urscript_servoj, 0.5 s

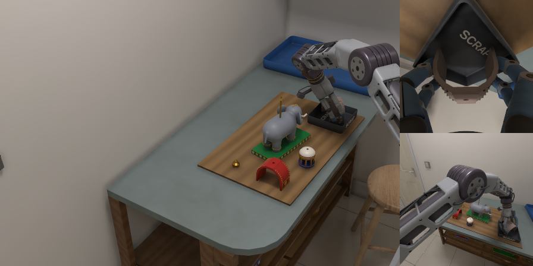R joints 35 57 61 -29 70 24, 814 -499 63, -34 -33 -88, 68 -73 1, 88, tips 18 -53 147, 18 51 147, -18 49 147, -18 -51 147. Torso joints 348. Base. Camera 244 1106 1131, 49 -66 -58, -82 -57 -5
servoj([0.6107, 0.9926, 1.0685, -0.5105, 1.2281, 0.4211])
rq_move(78)
set_thumb([0.018, -0.053, 0.147])
set_index([0.018, 0.051, 0.147])
set_middle([-0.018, 0.049, 0.147])
set_ring([-0.018, -0.051, 0.147])
set_torso([0.348])
set_base([0.000, 0.000, 0.0000])

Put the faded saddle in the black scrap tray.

servoj([0.6108, 1.0054, 1.0749, -0.5140, 1.2102, 0.4303])
rq_move(74)
set_thumb([0.018, -0.054, 0.147])
set_index([0.018, 0.052, 0.147])
set_middle([-0.018, 0.050, 0.147])
set_ring([-0.018, -0.052, 0.147])
